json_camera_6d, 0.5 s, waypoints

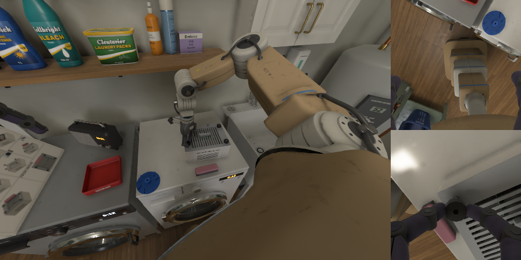R -36 62 645, -1 72 70, 31 -66 69, 19, tips 0 -18 145, 0 18 146. L -338 32 198, 0 72 70, 71 -49 51, 126, tips 0 75 146, 0 -74 147. Base. Head -45 44. Camera 647, 0 -72 -70
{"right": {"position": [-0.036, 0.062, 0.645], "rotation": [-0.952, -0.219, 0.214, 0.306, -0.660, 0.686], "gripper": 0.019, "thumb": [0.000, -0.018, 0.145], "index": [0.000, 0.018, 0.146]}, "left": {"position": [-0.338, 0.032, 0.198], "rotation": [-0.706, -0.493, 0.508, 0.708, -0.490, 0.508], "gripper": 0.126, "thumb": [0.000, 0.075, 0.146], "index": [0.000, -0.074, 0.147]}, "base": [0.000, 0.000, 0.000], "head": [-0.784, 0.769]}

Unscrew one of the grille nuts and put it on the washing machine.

{"right": {"position": [-0.071, 0.070, 0.625], "rotation": [-0.315, -0.660, 0.682, 0.949, -0.220, 0.226], "gripper": 0.005, "thumb": [0.000, -0.004, 0.140], "index": [0.000, -0.003, 0.137]}, "left": {"position": [-0.339, 0.032, 0.198], "rotation": [-0.706, -0.493, 0.509, 0.708, -0.491, 0.508], "gripper": 0.126, "thumb": [0.000, 0.075, 0.146], "index": [0.000, -0.074, 0.147]}, "base": [0.000, 0.000, 0.000], "head": [-0.783, 0.768]}
